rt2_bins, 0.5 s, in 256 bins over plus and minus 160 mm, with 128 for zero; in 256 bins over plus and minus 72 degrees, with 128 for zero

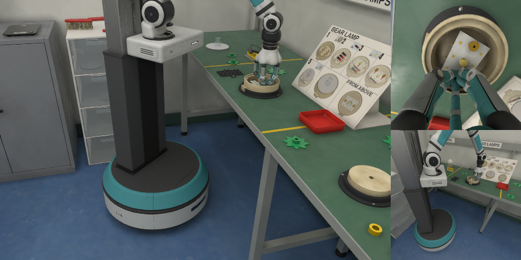R 541 121 850, 1 1 -100, 92 38 1, 7, tips 0 -12 147, 10 -4 147, 5 8 146, -8 10 147, -12 -4 147. Base. Camera 1034 -1137 1387, -48 71 -51, 82 57 2

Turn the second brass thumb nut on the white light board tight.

0 128 128 128 128 127 99 239 128 127 128 128 128 128 130 129 128 128 128 128 129 128 128 128 128 128
